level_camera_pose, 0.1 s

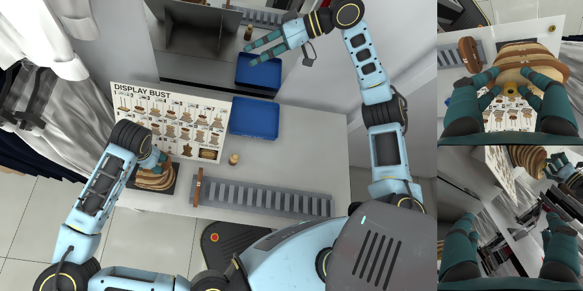R 156 531 466, -77 64 -4, -42 -56 -71, 112, tips 19 -66 131, 19 66 131, -19 66 131, -19 -66 131. L -141 734 197, 0 100 1, -96 0 26, 32, tips 18 24 131, 19 -24 131, -19 -24 131, -19 22 131. Base. Camera 1006, 9 94 34, 100 -9 0
R539633367423564496458444429112t500500500i500500500m500500500r500500500 L465684299500600501404500526032t500500500i500500500m500500500r500500500 B500500500

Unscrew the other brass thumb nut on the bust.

L462684301500600500434499575031m500500499r500502500
